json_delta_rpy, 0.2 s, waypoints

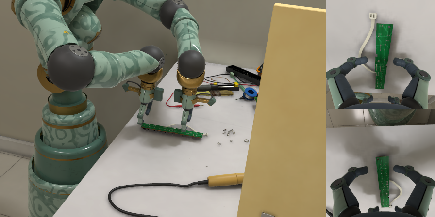R 303 -118 29, -8 0 -100, -3 100 0, 34, tips 0 -23 84, 0 22 85. L 415 -106 27, 0 0 -100, 4 -100 0, 34, tips 0 23 85, 0 -23 85. Camera 591 -924 528, -25 84 -48, 95 30 4

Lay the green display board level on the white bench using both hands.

{"right": {"position": {"x": -1.6, "y": 3.6, "z": -3.8}, "rotation": {"roll": -0.3, "pitch": -0.2, "yaw": 0.0}, "thumb": {"thumb_x": 0.0, "thumb_y": -0.5, "thumb_z": 0.2}, "index": {"index_x": 0.0, "index_y": -0.1, "index_z": 0.1}}, "left": {"position": {"x": 0.9, "y": -3.3, "z": -3.0}, "rotation": {"roll": -0.1, "pitch": -0.1, "yaw": 0.0}, "index": {"index_x": 0.0, "index_y": 0.2, "index_z": -0.1}}}
